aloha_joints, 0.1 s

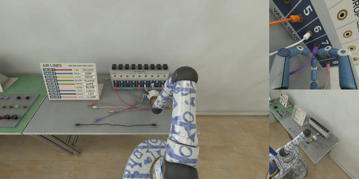R joints 12 55 14 123 -2 -72 50, 650 11 915, 97 2 -25, 14 -87 47, 22, tips 0 -20 133, 16 10 133, -16 9 132. Torso joints 571. Base. Head 0 48. Camera 19 151 1594, 67 0 -74, 0 -100 0
[0.209, 0.965, 0.242, 2.147, -0.035, -1.260, 0.864, 0.15, 0.000, -0.020, 0.133, 0.016, 0.010, 0.133, -0.016, 0.009, 0.132, 0.571, 0.000, 0.000, 0.000, -0.001, 0.837]

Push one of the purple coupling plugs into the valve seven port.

[0.201, 1.001, 0.241, 2.150, -0.032, -1.349, 0.858, 0.16, 0.000, -0.020, 0.133, 0.016, 0.009, 0.133, -0.016, 0.010, 0.132, 0.571, 0.000, 0.000, 0.000, -0.002, 0.837]
